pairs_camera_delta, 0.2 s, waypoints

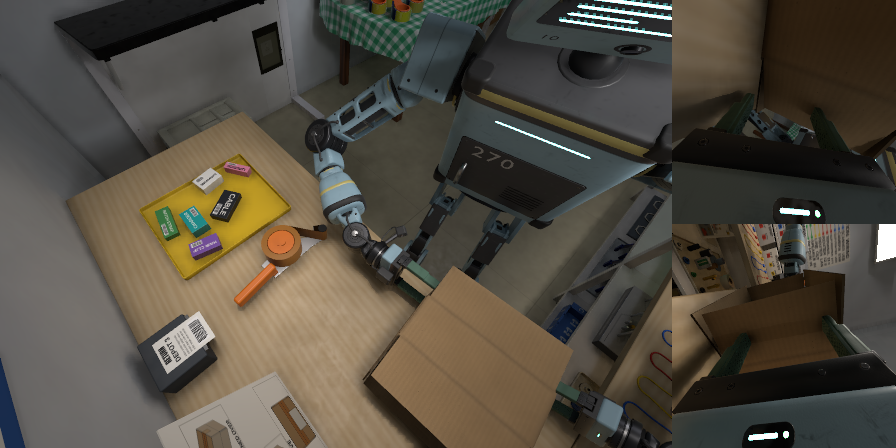R 209 155 694, 74 57 -36, -1 -52 -85, 100. L 431 345 637, -67 -28 69, -33 -71 -61, 80. Base. Camera 782, 0 -52 -85

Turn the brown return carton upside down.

R: position x=+5 y=+3 z=-2 rotation rx=+0.1 ry=-0.6 rz=-0.3 grip=-1 | L: position x=-5 y=-3 z=+3 rotation rx=-0.2 ry=+0.4 rz=+0.0 grip=+1
